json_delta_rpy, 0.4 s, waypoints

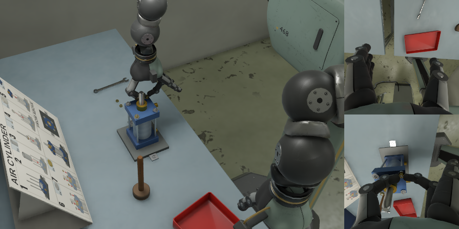R 489 -194 156, 0 0 -100, -100 1 0, 5, tips 0 -12 129, 23 97 134, 0 11 131, -23 99 132. L 536 401 340, 0 0 -100, 0 -100 0, 126, tips 0 76 145, 23 -74 147, 0 -74 147, -23 -74 147. Base. Camera 866 606 996, -35 -60 -72, -88 47 4

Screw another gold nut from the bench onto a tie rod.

{"right": {"position": {"x": 0.4, "y": -0.2, "z": -0.7}, "rotation": {"roll": -0.1, "pitch": 0.0, "yaw": -49.0}, "grip": 0.00, "thumb": {"thumb_x": 0.0, "thumb_y": 5.7, "thumb_z": -2.9}, "index": {"index_x": 0.0, "index_y": -2.3, "index_z": 1.9}, "middle": {"middle_x": 0.0, "middle_y": -9.4, "middle_z": -5.3}, "ring": {"ring_x": 0.0, "ring_y": -5.3, "ring_z": 4.5}}, "left": {"position": {"x": 0.1, "y": -0.1, "z": 0.0}, "rotation": {"roll": -0.1, "pitch": 0.0, "yaw": 0.0}}, "base": {"forward": 0.0, "left": 0.1, "turn_left": 0.0}}
